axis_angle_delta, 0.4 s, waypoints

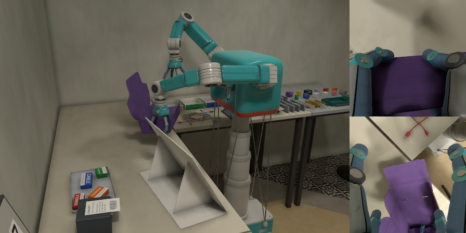R 332 -229 1113, -2 0 -100, 1 100 0, 126, tips 0 -73 123, 73 0 123, 0 73 123, -73 0 123. L 513 103 952, -1 1 -100, 97 24 0, 56, tips 0 36 124, 34 0 123, 0 -33 122, -36 0 124. Base. Camera 887 1508 1538, -28 -90 -34, -95 31 -1

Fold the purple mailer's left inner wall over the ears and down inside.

right position: 0.0 0.0 0.0; thumb: 0.0 0.0 0.0; index: 0.0 0.0 0.0; middle: 0.0 0.0 0.0; ring: 0.0 0.0 0.0
left position: 2.7 -1.3 -3.7; rotation: 0.00 -0.02 -1.00 16.5; gripper: 5.4; thumb: 0.0 -0.2 0.0; index: -0.1 0.1 0.0; middle: 0.0 0.0 0.1; ring: 0.3 0.1 0.0
base: 0.0 0.0 0.0
